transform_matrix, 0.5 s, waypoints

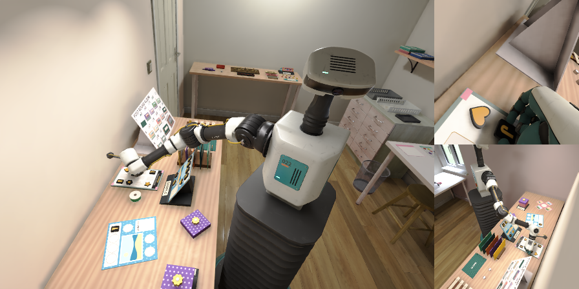R 139 -765 4, 5 -7 -100, -83 -56 0, 12, tips 17 27 107, 18 64 108, 6 44 74, -10 40 66, -22 39 60. Base. Camera 642 85 888, -68 -45 -59, -60 80 9
matrix: 0.559 -0.828 0.047 0.139 -0.825 -0.561 -0.071 -0.765 0.085 0.001 -0.996 0.004; gripper: 0.012; thumb: 0.017 0.027 0.107; index: 0.018 0.064 0.108; middle: 0.006 0.044 0.074; ring: -0.010 0.040 0.066; little: -0.022 0.039 0.060
base: 0.000 0.000 0.000

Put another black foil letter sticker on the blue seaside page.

matrix: 0.559 -0.828 0.047 0.139 -0.825 -0.561 -0.070 -0.766 0.085 0.000 -0.996 0.009; gripper: 0.000; thumb: 0.018 0.038 0.102; index: 0.020 0.053 0.102; middle: 0.006 0.044 0.069; ring: -0.010 0.040 0.062; little: -0.021 0.040 0.056
